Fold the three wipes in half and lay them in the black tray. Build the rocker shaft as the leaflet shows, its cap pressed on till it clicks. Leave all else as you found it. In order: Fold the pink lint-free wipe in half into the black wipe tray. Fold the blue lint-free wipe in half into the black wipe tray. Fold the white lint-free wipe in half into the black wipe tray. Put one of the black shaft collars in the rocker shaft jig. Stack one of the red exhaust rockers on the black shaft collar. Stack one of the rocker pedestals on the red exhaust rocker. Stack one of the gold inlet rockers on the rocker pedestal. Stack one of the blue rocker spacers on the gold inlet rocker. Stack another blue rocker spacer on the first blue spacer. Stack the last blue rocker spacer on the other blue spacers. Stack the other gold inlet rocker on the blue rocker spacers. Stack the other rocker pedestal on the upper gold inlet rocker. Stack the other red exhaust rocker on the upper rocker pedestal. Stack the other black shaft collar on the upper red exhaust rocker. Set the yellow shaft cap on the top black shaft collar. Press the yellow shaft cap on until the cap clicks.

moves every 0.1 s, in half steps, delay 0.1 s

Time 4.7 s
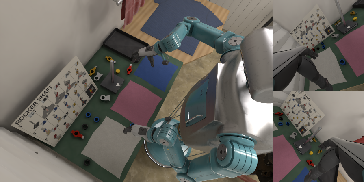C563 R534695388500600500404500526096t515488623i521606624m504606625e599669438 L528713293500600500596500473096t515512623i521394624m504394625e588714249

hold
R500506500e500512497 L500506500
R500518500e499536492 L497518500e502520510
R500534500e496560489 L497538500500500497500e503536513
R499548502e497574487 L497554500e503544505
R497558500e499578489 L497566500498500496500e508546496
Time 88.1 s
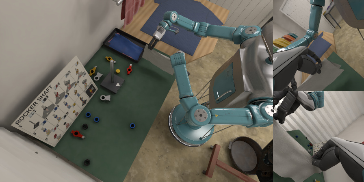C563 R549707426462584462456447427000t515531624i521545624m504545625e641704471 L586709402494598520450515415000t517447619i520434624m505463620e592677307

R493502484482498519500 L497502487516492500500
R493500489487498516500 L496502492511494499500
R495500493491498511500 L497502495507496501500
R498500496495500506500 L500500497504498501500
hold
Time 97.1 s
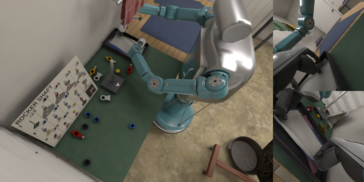C563 R500746485484598513452504412000t515531624i521545624m504545625e587700502 L538748463501589546456542420000t517447619i520434624m505463620e556707360

Rt503528489i498484491m501493495 Lt502488494i500514496m500498501
Rt502517495i499497498m500504499 Lt500503500i500508498m499488503
Rt500503500i500513502m500515501 Lt499521505i501501501m498474505
Rt500496501i500517502m500515501 Lt498525505i500498501m499474505
Rt500493501i501519501m501515500 Lt498526504
Rt500494501i500510500m501508500 Lt499513502m500491501
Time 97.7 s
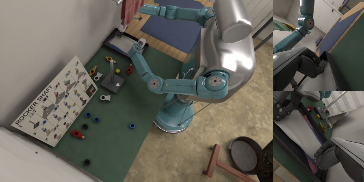C563 R500746485483598513452504412012t515532624i521559626m503559625e587700502 L538748463501589546456542420016t516466624i521434625m504438625e556707360

Ri500503499
Lt500505501
Ri500499500
Rt500501500
Lt500506501
hold
Lt500506501
Lt500506501
R500498500 L498502499
R500494500499500502500 L498498499t500506501
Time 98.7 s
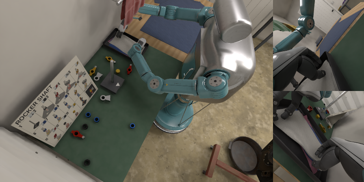C563 R500745485483598513452504412021t515529624i521565625m504565625e587700502 L538747463501589546456542421026t515473624i521432625m504432626e556707360

R499488502496500502500 L498492499497498500500
R500484503496500502500 L500484500496498502500e487482494
R503480503495500503500 L501476498495498503500t500501500
R507476501495500506500 L503472497493498505500t500497499
R508472499494498508500 L503468493491494508500t500496499
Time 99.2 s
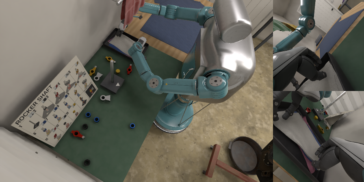C563 R500742485482598510452500412021t515529624i521565625m504565625e588700503 L538744463499590544457539419031t515478625i521432625m504432626e553704359

R513468500495498509500e521498525 L504462485490492510500
R517472498495498509500 L505464478490490510500
R523478498495498509500 L507470472490488510500
R527482496498496509500 L507476462490484510500
R531486494502496510500 L508480452491480511500
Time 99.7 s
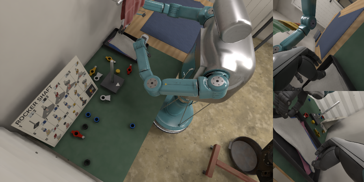C563 R504735485474596506454493412021t515529624i521565625m504565625e594701509 L539736458489593535461528413028t515475624i521432625m504432626e547695351

R533488494505496509500 L509482438492476509500
R541492494507496508500 L510484428494476511500
R545494492505496507500 L507486421494476511500
R546494491505496507500 L507488415493476512500
R548494492507496508500 L502490412491474511500e510496428
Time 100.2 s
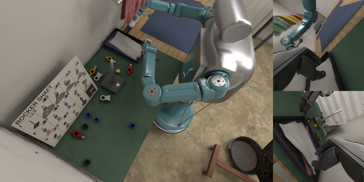C563 R513732483466594509458493410021t515529624i521565625m504565625e605703515 L541731441473593525477519405028t515475624i521432625m504432626e545690335

R549494491507496508500 L499492409491476511500
R547496489504496508500 L495494414493476512500
R543498488504496508500 L490496420493476512500
R540498489507496508500 L485498423492476509500
R539498490507494508500 L481500425491476508500
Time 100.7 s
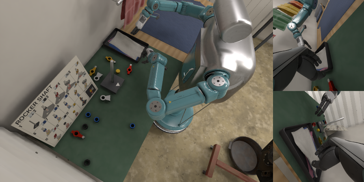C563 R525730481458590512461494408021t515529624i521565625m504565625e617702521 L539729418459590512497511401028t515475624i521432625m504432626e549690317

R539498490505494507500 L480502427491476508500
R537498489505496507500 L480502430492476509500
R537498489505496507500 L478502428492476509500
R539498487505494507500 L475500429491476508500e518488458
R536498488505494507500 L473500429492474507500e519486461
